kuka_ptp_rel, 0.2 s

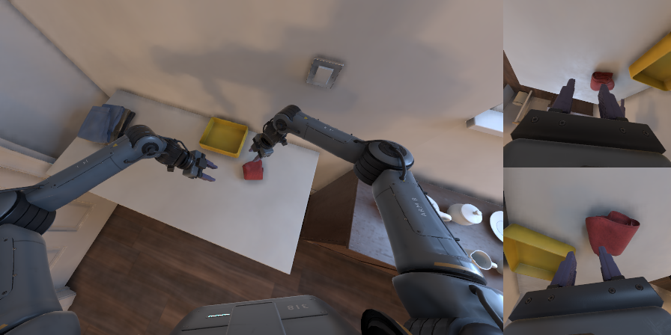R joints 69 21 -89 67 -60 -1 25, 558 -48 102, 3 37 -93, -96 -26 -13, 43. L joints 71 47 -89 97 -60 9 38, 459 138 165, -9 -49 -87, 98 -18 0, 45. Torso joints 548. Base. Head -5 69. Camera 215 -5 825, 36 -3 -93, -9 -100 0

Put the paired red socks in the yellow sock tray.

R: PTP_REL {A1 0.67, A2 1.80, A3 0.14, A4 2.77, A5 -0.72, A6 0.25, A7 -1.21}
R: GRIP(46.1)
